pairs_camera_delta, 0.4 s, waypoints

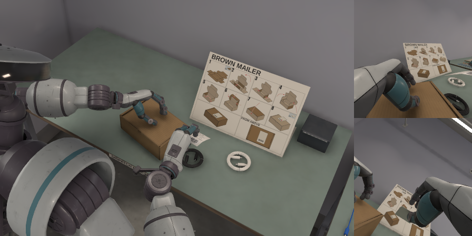R 43 72 1425, 39 -13 91, 30 -92 -26, 22, tips 21 36 153, 30 79 155, 6 78 154. L -76 -6 1593, 58 68 44, -63 72 -29, 35, tips 22 -31 153, 29 -87 154, 6 -87 154. Base. Camera 2053, 3 -69 -72

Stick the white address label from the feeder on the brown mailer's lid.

R: position x=+0 y=+0 z=+0 grip=-1 thumb thumb_x=+0 thumb_y=+0 thumb_z=+0 index index_x=+0 index_y=+0 index_z=+0 middle middle_x=+0 middle_y=-1 middle_z=+0 | L: position x=-15 y=+15 z=-7 rotation rx=+0.1 ry=+0.0 rz=+0.0 grip=+3 thumb thumb_x=-2 thumb_y=+3 thumb_z=+1 index index_x=+0 index_y=+0 index_z=+0 | base forward=+0 left=+0 turn_left=+0.0
